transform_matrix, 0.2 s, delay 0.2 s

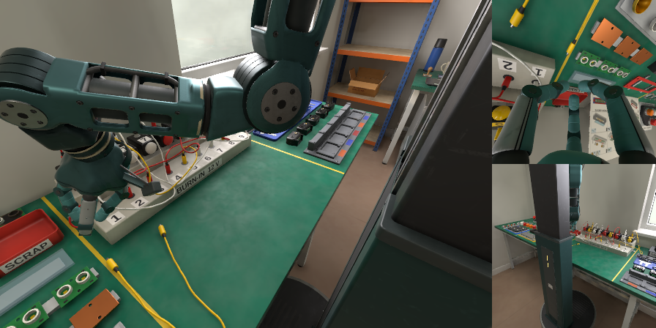R 334 250 130, 26 31 -91, 1 95 33, 18, tips 0 -18 152, 15 9 152, -15 9 152. Base. Camera -44 304 442, 48 -66 -58, -80 -59 2
matrix: -0.966 0.006 0.258 0.334 0.090 0.945 0.314 0.250 -0.241 0.326 -0.914 0.130; gripper: 0.018; thumb: 0.000 -0.018 0.152; index: 0.015 0.009 0.152; middle: -0.015 0.009 0.152
base: 0.000 0.000 0.000

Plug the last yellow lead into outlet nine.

matrix: -0.964 0.177 0.201 0.326 0.220 0.951 0.218 0.258 -0.152 0.254 -0.955 0.085; index: 0.015 0.009 0.153
